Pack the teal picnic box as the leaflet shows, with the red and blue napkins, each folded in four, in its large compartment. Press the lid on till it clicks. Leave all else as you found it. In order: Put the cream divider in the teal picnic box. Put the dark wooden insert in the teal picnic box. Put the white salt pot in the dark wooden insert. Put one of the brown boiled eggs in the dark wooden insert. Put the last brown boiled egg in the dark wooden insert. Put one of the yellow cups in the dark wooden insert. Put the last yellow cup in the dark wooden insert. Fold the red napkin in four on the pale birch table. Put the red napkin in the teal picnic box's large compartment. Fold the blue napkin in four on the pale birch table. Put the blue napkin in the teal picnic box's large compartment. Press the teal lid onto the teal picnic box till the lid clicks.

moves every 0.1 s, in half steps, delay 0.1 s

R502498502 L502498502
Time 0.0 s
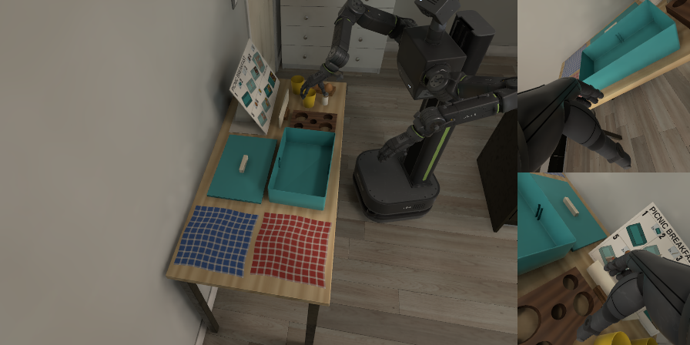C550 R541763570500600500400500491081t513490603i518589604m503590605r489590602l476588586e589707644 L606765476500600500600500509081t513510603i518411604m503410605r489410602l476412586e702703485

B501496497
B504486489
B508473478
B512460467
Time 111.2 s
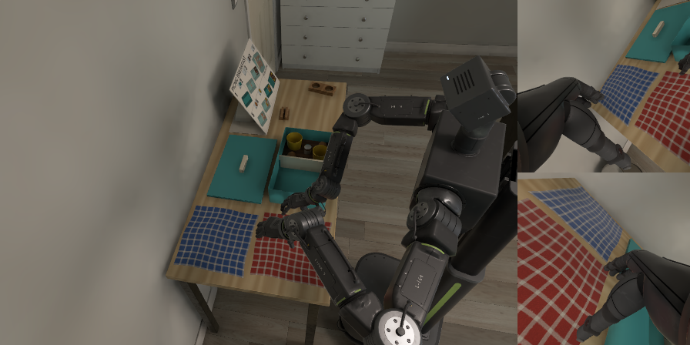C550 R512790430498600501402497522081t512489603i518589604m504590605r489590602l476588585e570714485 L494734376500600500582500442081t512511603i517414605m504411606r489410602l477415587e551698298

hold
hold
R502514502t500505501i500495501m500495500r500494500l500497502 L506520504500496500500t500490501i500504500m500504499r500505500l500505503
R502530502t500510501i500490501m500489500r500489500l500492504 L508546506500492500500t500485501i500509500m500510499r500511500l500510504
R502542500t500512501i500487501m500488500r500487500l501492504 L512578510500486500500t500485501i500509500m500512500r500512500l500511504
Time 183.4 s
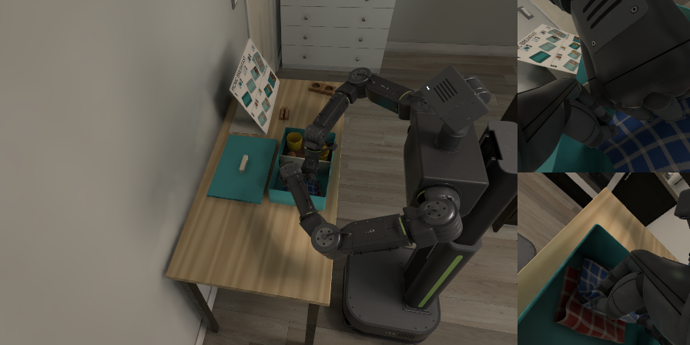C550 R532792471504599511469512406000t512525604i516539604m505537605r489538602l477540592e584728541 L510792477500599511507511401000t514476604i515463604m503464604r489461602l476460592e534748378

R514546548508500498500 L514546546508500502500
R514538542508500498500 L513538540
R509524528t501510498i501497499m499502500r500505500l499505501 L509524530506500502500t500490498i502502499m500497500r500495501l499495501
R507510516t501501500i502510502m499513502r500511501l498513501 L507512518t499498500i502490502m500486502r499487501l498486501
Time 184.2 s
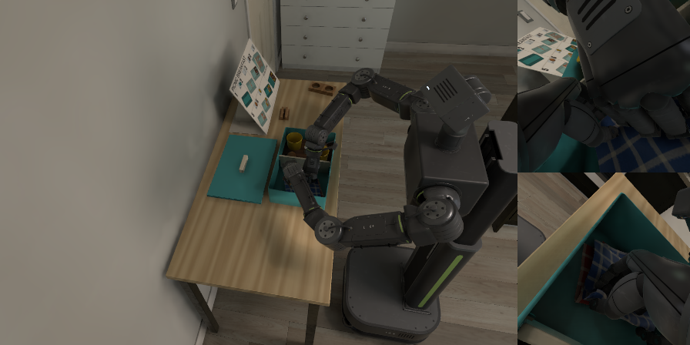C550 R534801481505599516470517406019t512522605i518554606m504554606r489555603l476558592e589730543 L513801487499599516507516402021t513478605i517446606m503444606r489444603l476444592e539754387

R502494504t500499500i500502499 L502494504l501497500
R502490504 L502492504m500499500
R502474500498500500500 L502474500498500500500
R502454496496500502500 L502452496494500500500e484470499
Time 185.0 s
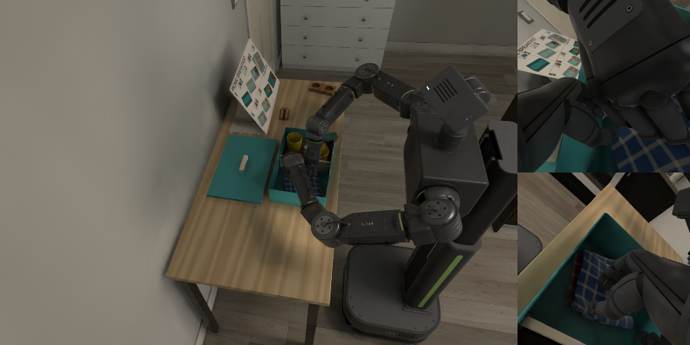C550 R534788482503599512469512406025t512520605i518558605m504558605r490559603l476560592e592726545 L513788486499599511508511401026t513480605i518442606m504442605r489442602l477440592e535747387

R517424575484524507500 L485424415484476499500
R521448589484528507500 L482450403486472497500
R521470585488526504500 L483470411488472496500
R517482567492520502500 L485482429492478496500
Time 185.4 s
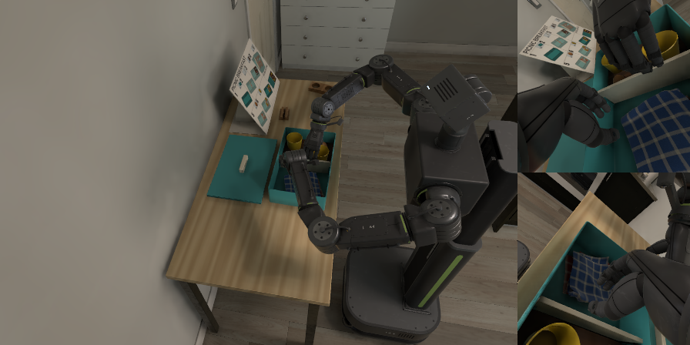C550 R536776493501600503457503410025t512520605i518558605m504558605r490559603l476560592e605721551 L510776474499600503520504402026t513480605i518442606m504442605r489442602l477440592e531739378

R510490542496514502500 L490490454494486498500
hold
hold
hold
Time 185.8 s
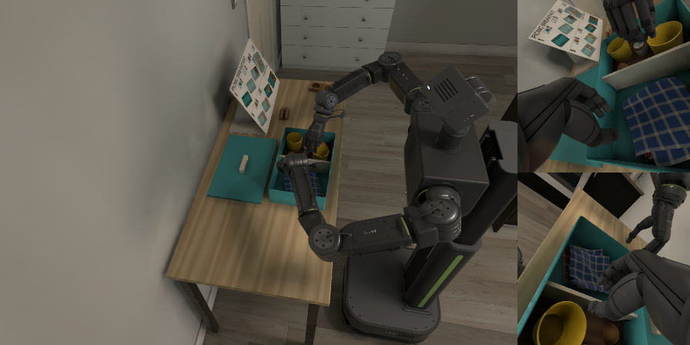C550 R538775500500600500450500413025t512520605i518558605m504558605r490559603l476560592e614720552 L508775466500600500528500404026t513480605i518442606m504442605r489442602l477440592e531738371

hold
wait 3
R502498494 L502500494
hold
hold
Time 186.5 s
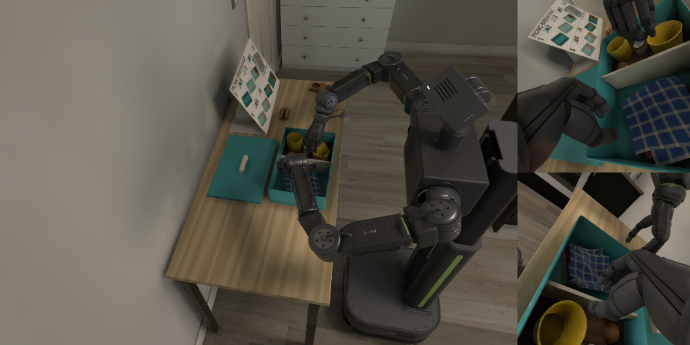C550 R538775500500600500450500413025t512520605i518558605m504558605r490559603l476560592e614720553 L508775466500600500528500404026t513480605i518442606m504442605r489442602l477440592e530738371

hold
L502498498
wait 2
R502478498 L502476498
R502456498 L502456498
R502442498 L502442498
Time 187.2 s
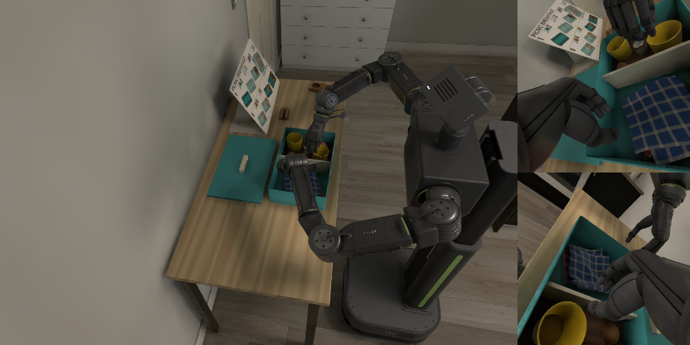C550 R538774500500600500450500413025t512520605i518558605m504558605r490559603l476560592e614720553 L508774466500600500528500404026t513480605i518442606m504442605r489442602l477440592e530738371

R502442496 L504442498
R502460496 L504458498
L502476498
hold
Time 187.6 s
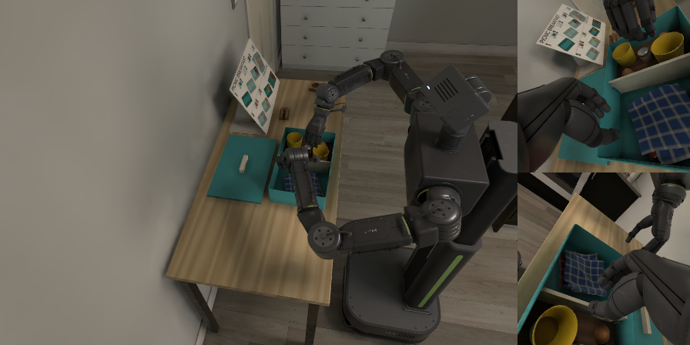C550 R538766500499600500450500413025t512520605i518558605m504558605r490559603l476560592e614718553 L509766466500600500528500404026t513480605i518442606m504442605r489442602l477440592e529734371

hold
R502498498
hold
R502502498e496502500 L502504498e498500500
R502516498e496516500 L502516498e498514500
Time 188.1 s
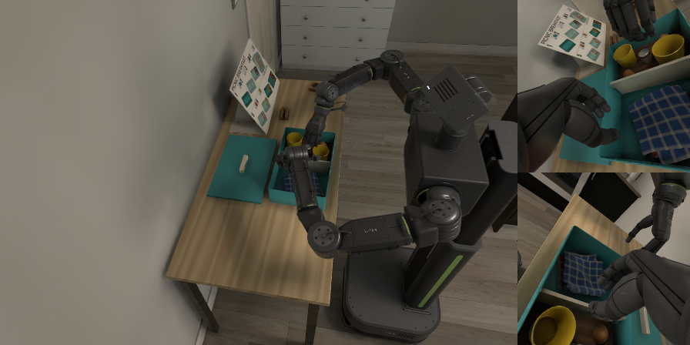C550 R538765500500600500450500413025t512520605i518558605m504558605r490559603l476560592e614718553 L509765466500600500528500404026t513480605i518442606m504442605r489442602l477440592e529733371

R502534498e496536500 L502536496e500534500
R502552498e496548500 L502550496e502550500
R502560498e496552500 L502558498e502556500
R502556498e496554500 L502556498e500556502
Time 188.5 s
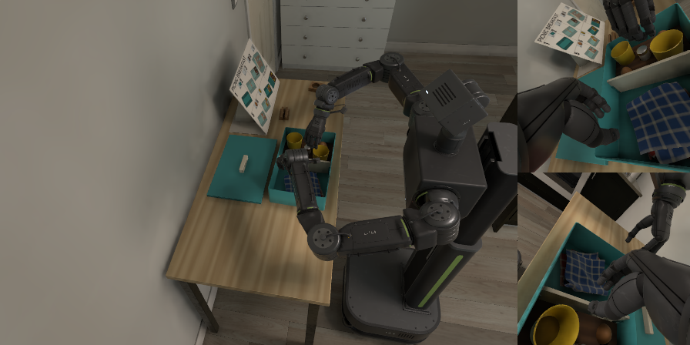C550 R538770500500600500450500413025t512520605i518558605m504558605r490559603l476560592e614722553 L509770466500600500528500404026t513480605i518442606m504442605r489442602l477440592e529737371

R502542498e496550500 L502542498e498548502
hold
hold
hold
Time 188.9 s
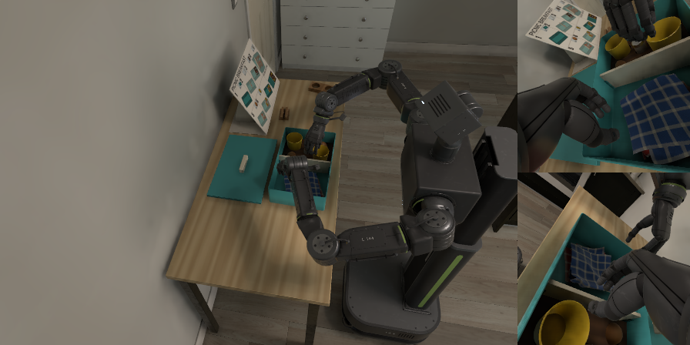C550 R538777500500600500450500413025t512520605i518558605m504558605r490559603l476560592e614730553 L509777466500600500528500404026t513480605i518442606m504442605r489442602l477440592e529745371

hold
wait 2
Rt500498500i500503501m500501500
Rt500490501i501512502m500508501r500493496l501497499
Rt500479501i502521501m501519502r501480483l504484493
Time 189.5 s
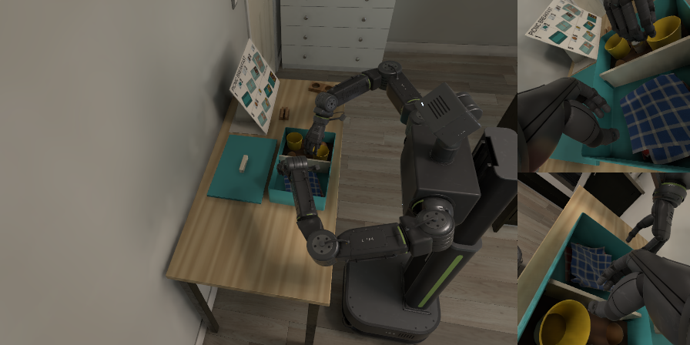C550 R538778500500600500450500413026t512520605i518559605m504558605r490559603l476560592e614730553 L509777466500600500528500404026t513480605i518442606m504442605r489442602l477440592e529745371

Rt500474499i502523499m501526500r502475465l506475479
Rt500479497i501519497m502523498r501485464l504478466
Rr501496473l502489469
Rr500500489l500498481
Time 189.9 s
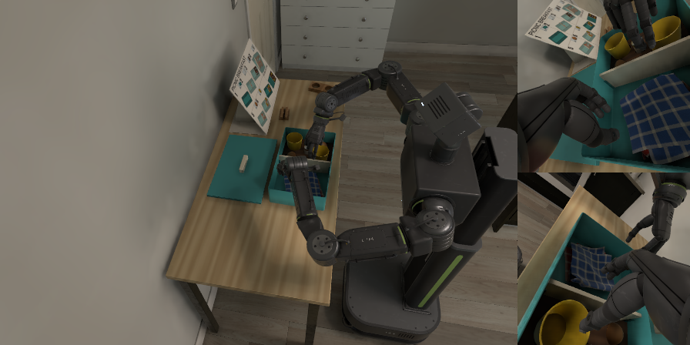C550 R538778500500600500450500413077t512494605i520585606m505584606r491533569l482534570e614730553 L509777466500600500528500404026t513480605i518442606m504442605r489442602l477440592e529745371

Rr500500498
Rr500500498l500501497
Rr500500498
hold
Rr500500498
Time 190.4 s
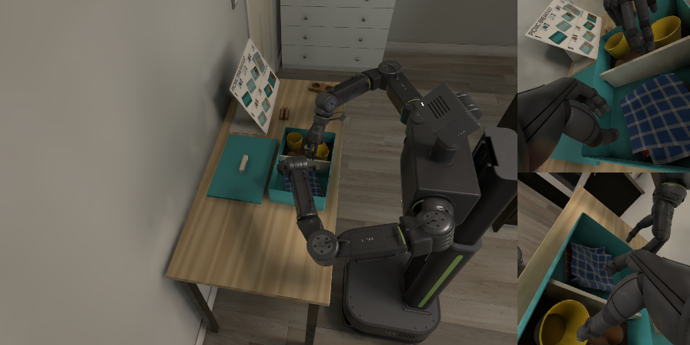C550 R538778500500600500450500413081t512490603i520589604m506590605r492533557l482533551e614730553 L509777466500600500528500404026t513480605i518442606m504442605r489442602l477440592e529745371

R496498498500502500500t500509501i500494501m500495500 L502498490500498500500
R482498499500508500500t500514501i500488501m500490500 L501496468500492500500
R460500501500518500500t500515501i500487500m500487500 L500492440500486500500
R436502502500530500500t500513500i500489500m500487500 L496486404500476500500
R418502505500538500500t500513500i500488500m500488500 L495482376500470500500
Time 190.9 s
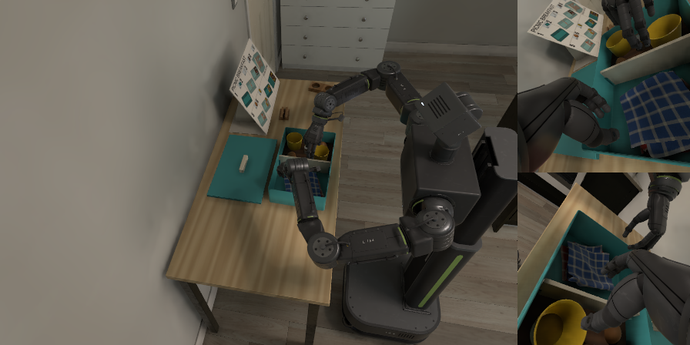C550 R535778500500600500447500415064t512502604i519577605m506580605r492534555l482533551e612730552 L509777462500600500531500405026t513480605i518442606m504442605r489442602l477440592e529745367

R406502508500544500500t500506500i500489500m500488500 L497480360500464500500
R400502508502548502500t500506500i500495500m500495500 L498480352500462500500
R396504510502550502500i500496500m500495500 L498480350500462498500e545480374
R394504510502550502500t500502500i500499500m500499500l500500499 L498480348498462498500
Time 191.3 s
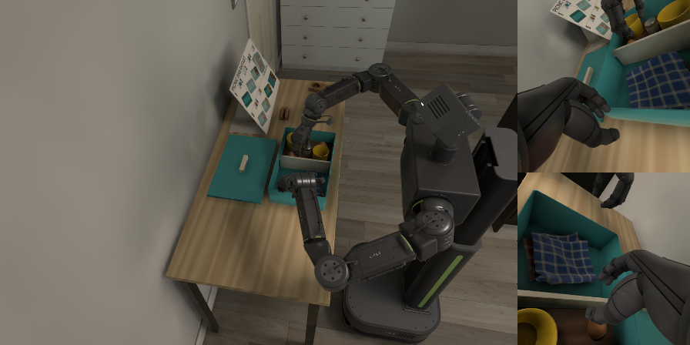C550 R521778501501600499429500429040t512513604i519565605m506566605r492534555l482533551e603731550 L508774442499600501548501412026t513480605i518442606m504442605r489442602l477440592e533745349

R394504510500550502500t500499500 L498478348498462498500
R394504508502550502500t500501500i500499500m500499500 L498480348498462498500
R394502508502550502500t501507499i500496499m500496499r500500499l501500499e420494459 L498478348500462498500
R396502510502550502500t501500500i501500500m499500500r500500501l501500500e422496455 L498480348500462500500
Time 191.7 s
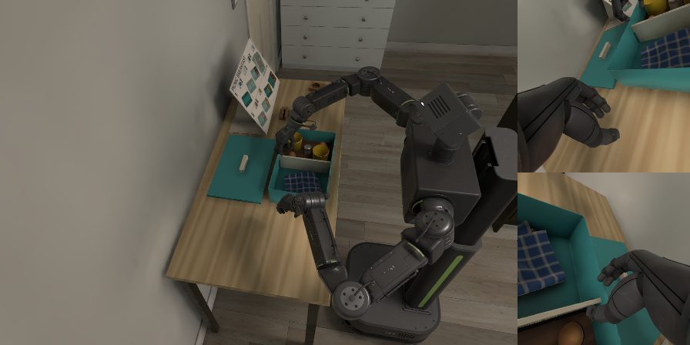C550 R504779503501600499413501451037t512514604i519564605m506565605r492534555l482533550e591731546 L507771418500600500565501424026t513480605i518442606m504442605r489442602l477440592e543741329

R396502510502550504500t500499500m500499500r500500501e420496449 L498478348498460500500
R396502510502550504500e420496443 L498478350498460500500
R394502510502550502500 L498478350498460498500
R394502512502550502500 L498480352500462498500
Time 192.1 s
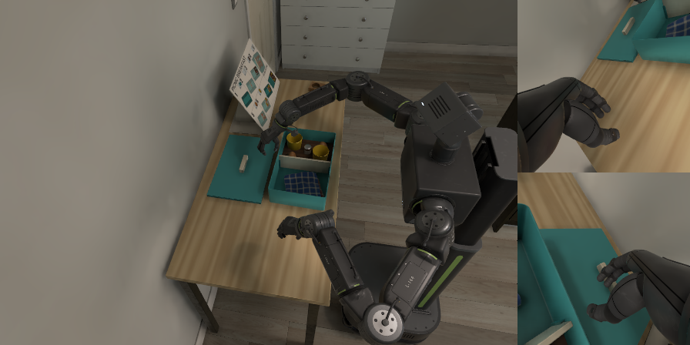C550 R487780504501600500403501476035t513516604i520563605m505563605r492533556l482533550e579730538 L507768394499600500580501440026t513480605i518442606m504442605r489442602l477440592e558736312

R394502512502550502500 L499480354500464498500
R398506512502548504500 L499480366498466500500
R404518510502546504500 L500482390498472500500
R418530509502540502500 L499486420498478500500
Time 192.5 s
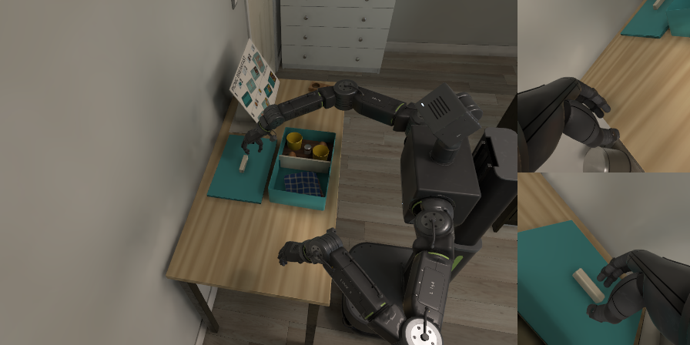C550 R470781506501600499400501503035t513515604i520564605m506563605r492533556l482533550e565731525 L506765371500600501591500458026t513480605i518442606m504442605r489442602l477440592e575730302

R446542506502528502500 L500492454
R472544503
R492534502
hold
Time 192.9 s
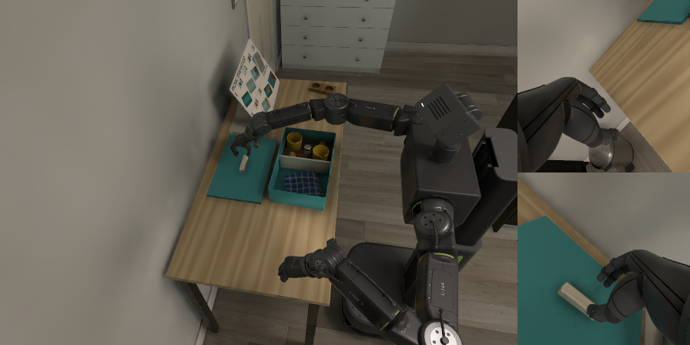C550 R459787507501600500402501520035t513515604i520564605m506563605r492533556l482533550e556734511 L506763360500600500594500466026t513480605i518442606m504442605r489442602l477440592e582727300

hold
hold
hold
hold
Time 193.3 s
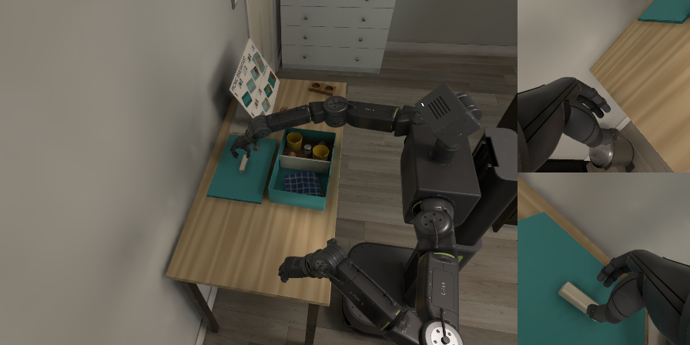C550 R458789507500600500402500521035t513515604i520564605m506563605r492533556l482533550e556736510 L506763360500600500594500466026t513480605i518442606m504442605r489442602l477440592e582727300

R504498502
R504498504 L502498504
R504498506
L502498504
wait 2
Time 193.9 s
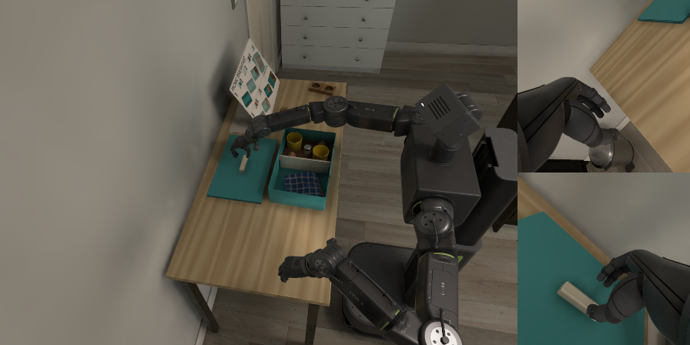C550 R459789507500600500402500521035t513515604i520564605m506563605r492533556l482533550e556736510 L506763360500600500594500466026t513480605i518442606m504442605r489442602l477440592e581727300

R504502502
R504518502
R504536502
R504556500
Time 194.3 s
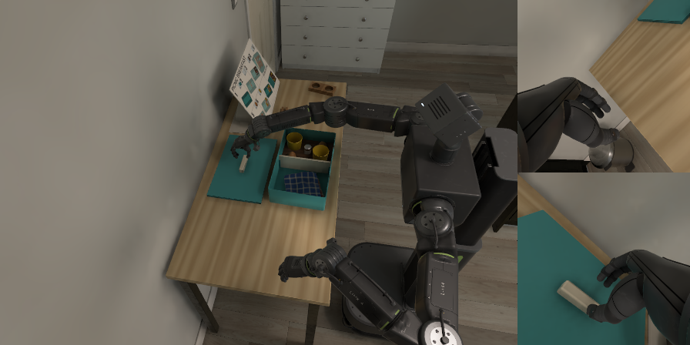C550 R459790508500600500402500521035t513515604i520564605m506563605r492533556l482533550e556736510 L506763361500600500594500466026t513480605i518442606m504442605r489442602l477440592e581727300

R504566500t500502500i500497500m500498500
R504566500t500505500i500495500m500496500
R504554500t500504500i500495500
R504534502t500504500i500495500m500496500
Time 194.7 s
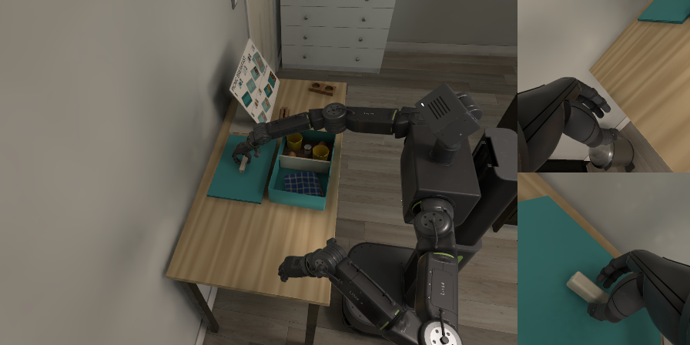C550 R459801507500600500402500521029t513518604i520560605m506560605r492533556l482533550e555741507 L506763361500600500594500466026t513480605i518442606m504442605r489442602l477440592e581727300

Rt500503500i500495500m500496500
Rt500503500i500495500m500496500
Rt500504500i500495500m500496500
Rt500504500i499494500m500496500
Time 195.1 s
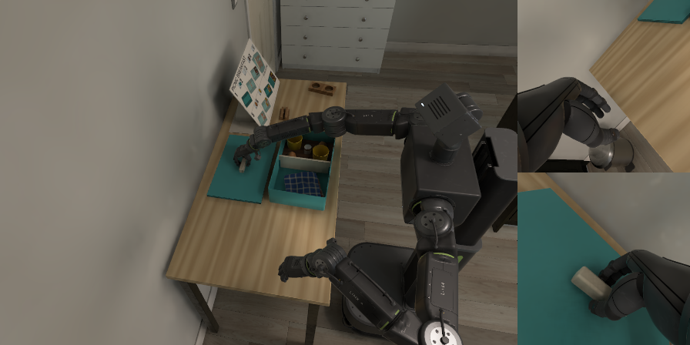C550 R459804508500600500402500521021t513522604i521555606m506555605r492533556l482533550e555744505 L506763361500600500594500466026t513480605i518442606m504442605r489442602l477440592e581727300

Rt500504500i499499499m500496500
Rt500502500i499497499m500499500
Rt501509497i499494498m500497498r500501498l500500499
Rt501515495i499490497m499494497r500500497l500500498
Rt501517495i499490497m499492497
Rt501516495i498489497r500500498l501500498
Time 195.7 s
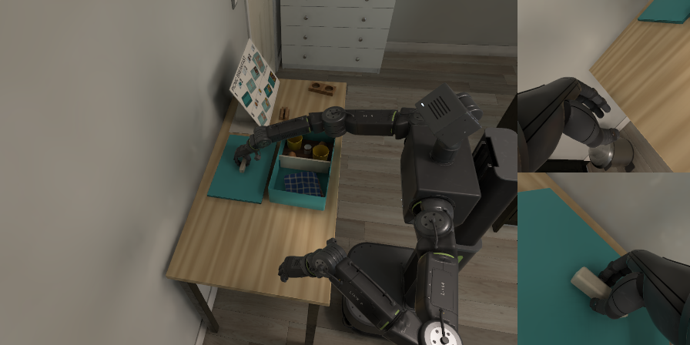C550 R459804508500600500402500521016t513525604i520553605m505553605r492534554l482533548e555744504 L506763361500600500594500466026t513480605i518442606m504442605r489442602l477440592e581727300

Ri498490497r500500498l501500498
Rr500500498
Rr500500498l500500498
R504488502
R504468502r500500498l500500498
R504438500e503462522
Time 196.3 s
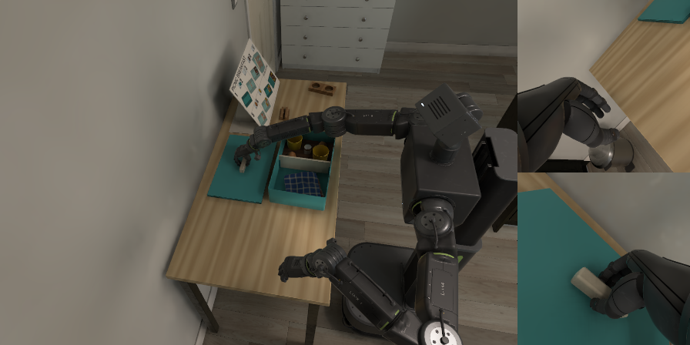C550 R459803508500600500402500521015t513525604i520553605m505553605r492533550l482533545e555744505 L506763361500600500594500466026t513480605i518442606m504442605r489442602l477440592e581727300

R504404498e503444528 L504498502
R506380500r500501498l500501499
R506366500
R516364499
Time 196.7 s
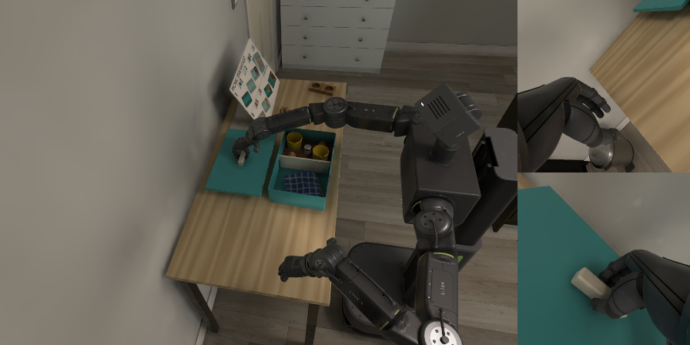C550 R458789508500600500402500522015t512525604i520553605m505553605r492534548l482534544e556737509 L506763361500600500594500466026t513480605i518442606m504442605r489442602l477440592e582727300

R536368495
R566390492498500500500e545438574
R598424486498502502500r499501499l500501499e570450595
R621458481e584468601
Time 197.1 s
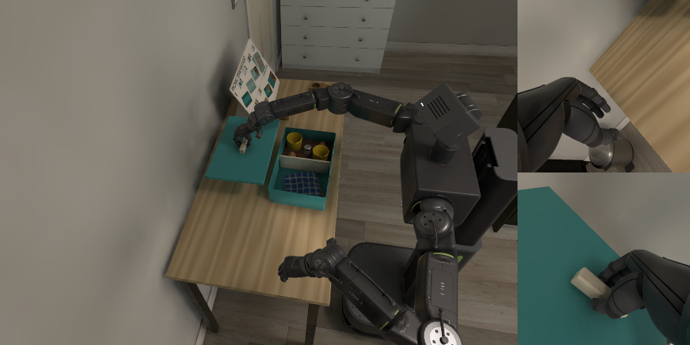C550 R464770507499600500402499522015t512525604i520552605m505553605r492534548l482534543e560726518 L506763361500600500594500466026t513480605i518442606m504442605r489442602l477440592e581727300

R635482479498500502500e588482595
R641492477498500502500e587488583
R643498477e591492575
R643500477498500500500e588496565
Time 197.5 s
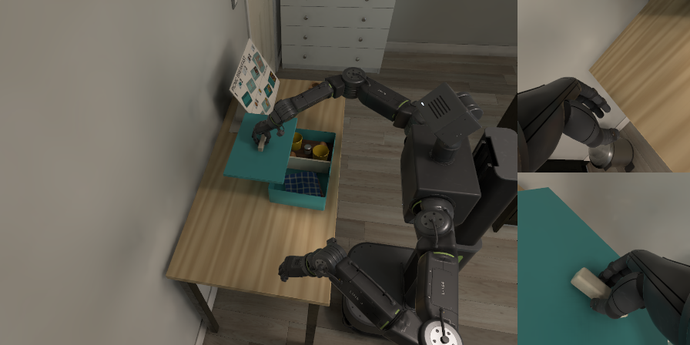C550 R485767503497600500403497522015t512525604i520552605m505553605r491535547l482535543e574722534 L506763361500600500594500466026t513480605i518442606m504442605r489442602l477440592e581727300

R641500477496500500500
R641502477
R641500477498502500500
R635508477498500500500
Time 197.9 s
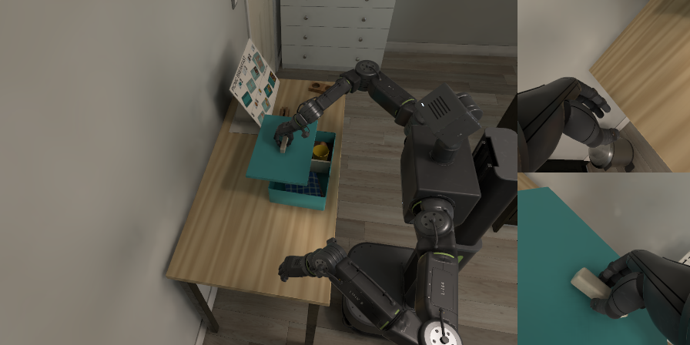C550 R507767500496600499403496523015t512525604i520552605m505553605r491535547l482535543e588722544 L506763361500600500594500466026t513480605i518442606m504442605r489442602l477440592e581728300

R623520479498500500500
R597532484498500500500e557512522
R562542490
R530538495
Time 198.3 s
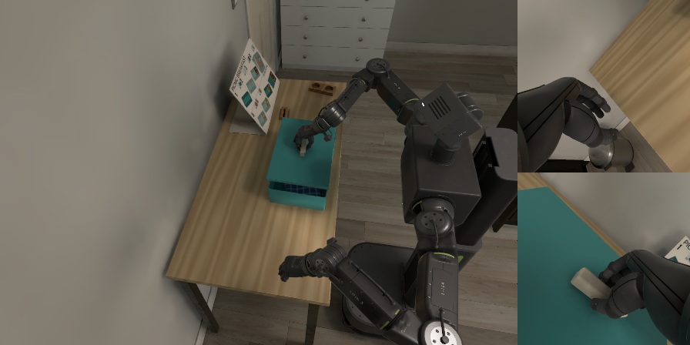C550 R525771497494600498403495523015t512525604i520552605m505553605r491535547l482535543e600724549 L506763361500600500594500466026t513480605i518442606m504442605r489442602l477440592e581728300

R512526498
hold
hold
hold
